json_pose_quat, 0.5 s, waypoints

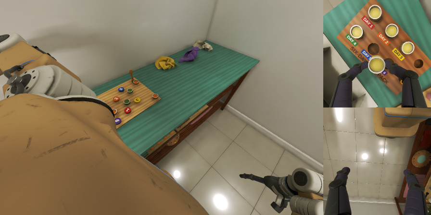R 407 -199 -23, 0 0 -100, 0 100 0, 126, tips 0 -74 146, 0 74 147. L -261 676 101, -18 10 -98, 53 85 -1, 35, tips 0 25 146, 0 -27 146. Base. Head 48 51. Camera 67 60 597, 42 47 -78, 74 -67 0
{"right": {"position": [0.407, -0.199, -0.023], "rotation": [0.001, 0.000, -1.000, 0.000], "gripper": 0.126, "thumb": [0.000, -0.074, 0.146], "index": [0.000, 0.074, 0.147]}, "left": {"position": [-0.261, 0.676, 0.101], "rotation": [0.102, -0.273, -0.956, -0.025], "gripper": 0.035, "thumb": [0.000, 0.025, 0.146], "index": [0.000, -0.027, 0.146]}, "base": [0.000, 0.000, 0.000], "head": [0.837, 0.890]}

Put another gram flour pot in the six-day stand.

{"left": {"position": [-0.298, 0.684, 0.089], "rotation": [0.108, -0.229, -0.967, -0.027], "gripper": 0.020, "thumb": [0.000, 0.017, 0.144], "index": [0.000, -0.014, 0.143]}, "head": [0.836, 0.890]}
